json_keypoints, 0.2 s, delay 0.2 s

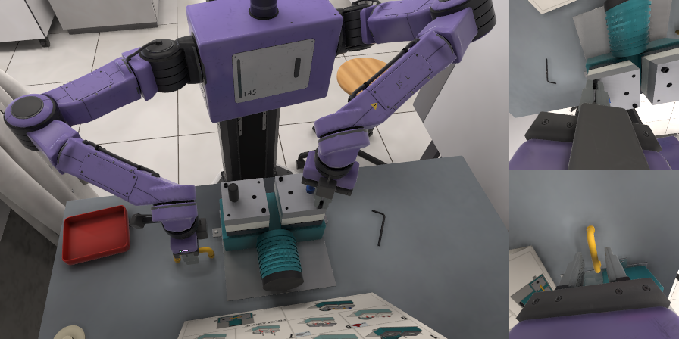R 427 -291 59, 0 0 -100, -99 17 0, 39. L 451 1 171, 0 0 -100, -58 -82 0, 8. Base. Camera 770 -243 807, -56 17 -81, 30 95 -1
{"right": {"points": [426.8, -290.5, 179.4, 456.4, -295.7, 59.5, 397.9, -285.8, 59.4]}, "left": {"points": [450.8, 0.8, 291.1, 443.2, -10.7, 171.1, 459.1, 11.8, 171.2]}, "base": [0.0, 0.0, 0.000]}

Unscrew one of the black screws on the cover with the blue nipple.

{"right": {"points": [427.0, -290.7, 179.5, 456.7, -295.8, 59.6, 398.2, -285.9, 59.4]}, "left": {"points": [451.1, 0.3, 291.0, 456.4, -8.1, 171.0, 446.3, 9.1, 171.0]}}
